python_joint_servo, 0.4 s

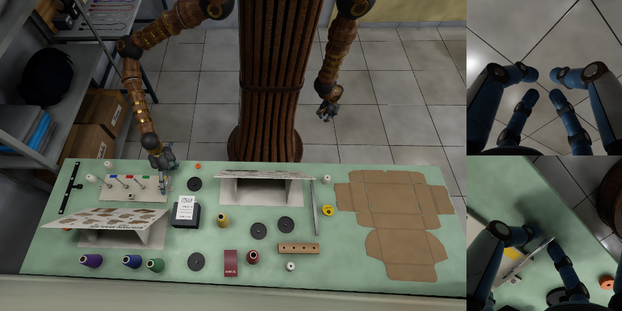R joints 93 67 -123 101 58 -65 -71, 444 -547 779, 0 0 -100, -3 100 0, 20, tips 0 -20 179, 145 0 159, 0 20 179, -146 0 158. L joints 91 -1 49 50 1 -50 -51, -178 441 425, 0 0 -100, 0 -100 0, 30, tips 0 24 178, 25 0 179, 0 -25 179, -25 0 179. Torso joints 474. Base. Camera 977 -105 1975, -46 -7 -89, -6 100 -5
right.servo_j([1.631, 1.171, -2.149, 1.755, 1.020, -1.135, -1.233])
right.gripper.move(0.020)
right.move_thumb(0.000, -0.020, 0.179)
right.move_index(0.145, 0.000, 0.159)
right.move_middle(0.000, 0.020, 0.179)
right.move_ring(-0.146, 0.000, 0.158)
left.servo_j([1.593, -0.013, 0.864, 0.880, 0.011, -0.873, -0.893])
left.gripper.move(0.030)
left.move_thumb(0.000, 0.024, 0.178)
left.move_index(0.025, 0.000, 0.179)
left.move_middle(0.000, -0.025, 0.179)
left.move_ring(-0.025, 0.000, 0.179)
torso.move(0.474)
base.move(0.000, 0.000, 0.000)

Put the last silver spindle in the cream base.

right.servo_j([1.631, 1.175, -2.146, 1.758, 1.024, -1.137, -1.233])
right.gripper.move(0.017)
right.move_thumb(0.000, -0.017, 0.179)
right.move_index(0.146, 0.000, 0.158)
right.move_middle(0.000, 0.017, 0.178)
right.move_ring(-0.145, 0.000, 0.158)
left.servo_j([1.593, -0.012, 0.864, 0.879, 0.010, -0.872, -0.893])
left.move_thumb(0.000, 0.025, 0.178)
